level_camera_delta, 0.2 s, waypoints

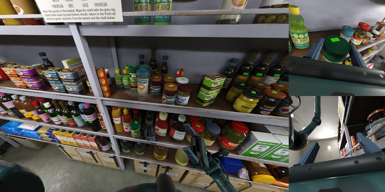R 171 356 221, -62 -75 24, 34 1 94, 100. L 99 -202 331, 69 21 69, 71 -1 -71, 66. Base. Head 10 35. Camera 1439, 0 57 82, 100 0 0

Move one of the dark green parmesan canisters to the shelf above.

R500500500500500500500 L545503557500500499491 B500500500 E498502
